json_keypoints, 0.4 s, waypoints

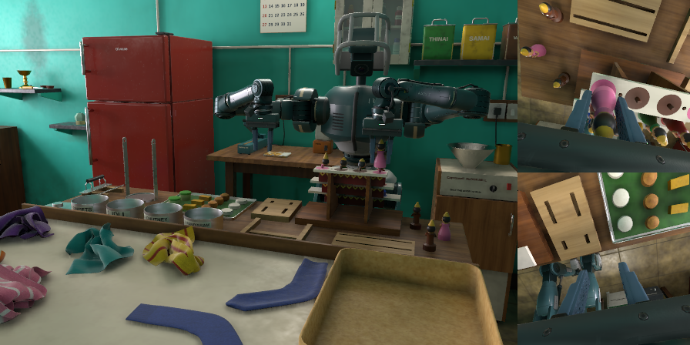R 344 -293 211, 0 0 -100, -1 -100 0, 42. L 477 126 222, 1 0 -100, 1 -100 0, 34. Base. Camera 1822 228 475, -92 -33 -22, -34 94 1
{"right": {"points": [343.6, -293.2, 331.5, 344.1, -261.7, 211.6, 343.8, -323.9, 211.4]}, "left": {"points": [475.9, 126.5, 342.3, 476.7, 99.2, 222.4, 476.4, 153.4, 222.3]}, "base": [0.0, 0.0, 0.000]}

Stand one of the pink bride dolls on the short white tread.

{"right": {"points": [343.5, -292.8, 331.7, 344.0, -261.4, 211.8, 343.6, -323.6, 211.6]}, "left": {"points": [475.7, 127.6, 334.1, 476.4, 116.8, 214.2, 476.3, 137.3, 214.1]}}
